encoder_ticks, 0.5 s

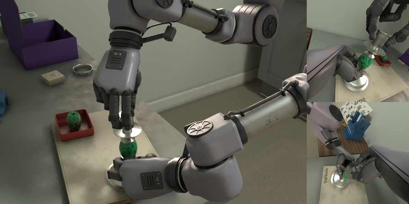R joints 26 -12 89 13 -87 -37, 585 -121 167, 0 0 -100, 74 68 0, 21, tips 15 29 124, 22 65 125, 5 65 125, -12 42 57, -27 39 52. L joints 37 -16 34 62 -45 -23, 590 -118 58, -18 -85 -50, -97 22 -3, 16, tips 15 -30 123, 21 -58 125, 5 -64 126, -12 -43 56, -28 -40 51. Torso joints 604. Base. Camera 870 392 562, -48 -71 -52, -83 56 0
2347,1915,3065,2192,1058,1622,21,15,29,124,22,65,125,5,65,125,-12,42,57,-27,39,52,2466,1871,2438,2754,1534,1787,16,15,-30,123,21,-58,125,5,-64,126,-12,-43,56,-28,-40,51,604,0,0,2048

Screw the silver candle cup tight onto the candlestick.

2336,1902,3075,2154,1076,1662,28,15,25,124,22,69,125,5,69,125,-12,42,58,-27,39,53,2461,1871,2441,2748,1532,1793,1,19,-56,114,20,-40,116,5,-54,123,-12,-43,56,-27,-39,51,604,0,0,2048
